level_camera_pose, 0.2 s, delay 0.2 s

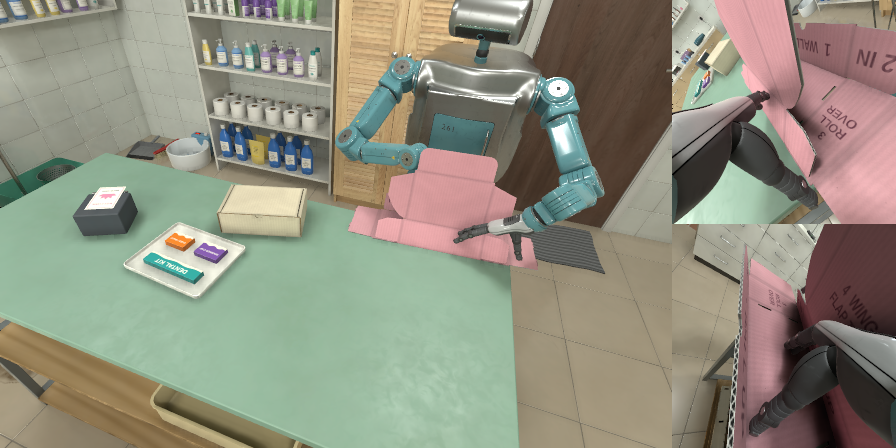R 325 671 838, 1 100 -4, 65 -4 -76, 96, tips 15 -15 122, 21 106 124, 5 108 125. L 462 652 701, 8 100 -3, 92 -8 -38, 96, tips 15 13 123, 31 -146 93, 4 -153 101. Base. Camera 1465, 2 63 78, 100 -3 0
R581668460501600496565496424096t500500500i500500500m500500500 L615663425508600497592492462096t500500500i500500500m500500500 B500500500

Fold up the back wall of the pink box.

R581668460502600500565498424096t502505502i500499500m499500500 L619659416509599496591490459096i494517517m501500500
